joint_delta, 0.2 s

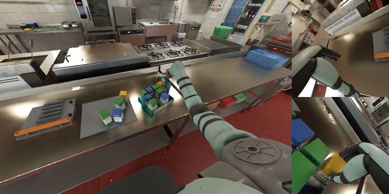R joints 45 34 7 69 67 -93 9, 624 -377 109, 2 -1 -100, 97 26 1, 39, tips 13 18 106, 21 69 107, 2 69 109. L joints 130 113 -113 111 -133 95 -148, 420 503 335, 0 0 -100, -77 -64 0, 81, tips 13 10 103, 18 -89 104, 3 -90 105. Torso joints 296. Base. Head -22 41. Camera 109 -31 568, 65 -28 -71, -37 -93 3

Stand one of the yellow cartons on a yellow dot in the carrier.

R493497498495493517488485t500513498i499494499m500494499 L500501500500500500500500 B500500500 E501500
